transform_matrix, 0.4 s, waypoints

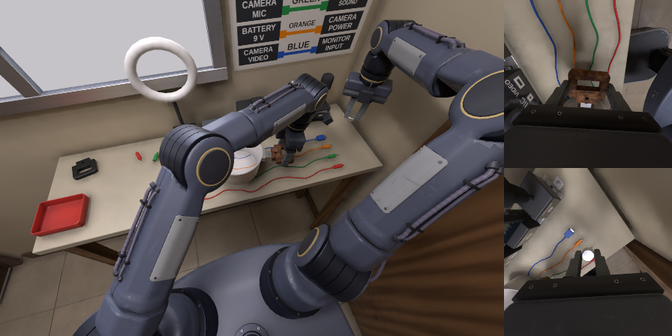R 410 -490 953, 0 0 -100, -66 -75 0, 23. L 399 -258 874, 3 14 -99, -96 28 1, 71. Camera 39 -26 1409, 52 -18 -83, -33 -94 0
right matrix: 0.749 -0.663 0.000 0.410 -0.663 -0.749 0.004 -0.490 -0.002 -0.003 -1.000 0.953; gripper: 0.023
left matrix: -0.280 -0.960 0.035 0.399 -0.950 0.282 0.138 -0.258 -0.142 0.006 -0.990 0.874; gripper: 0.071

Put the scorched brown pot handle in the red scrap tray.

right matrix: 0.749 -0.663 0.000 0.410 -0.663 -0.749 0.004 -0.490 -0.003 -0.003 -1.000 0.953; gripper: 0.000
left matrix: -0.279 -0.960 0.035 0.393 -0.950 0.281 0.138 -0.275 -0.142 0.005 -0.990 0.875; gripper: 0.061
